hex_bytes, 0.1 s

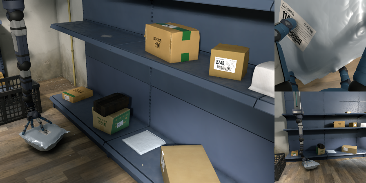R -739 1112 1947, 31 91 -28, -68 41 60, 126, tips 0 -70 147, 116 0 127, 0 72 146, -115 0 129. Base. Camera 1217, 0 38 93, 100 -1 0

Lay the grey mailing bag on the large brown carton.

7F57C77F88538027FF2D88008008007E98008097FE7F380A800800800800800800
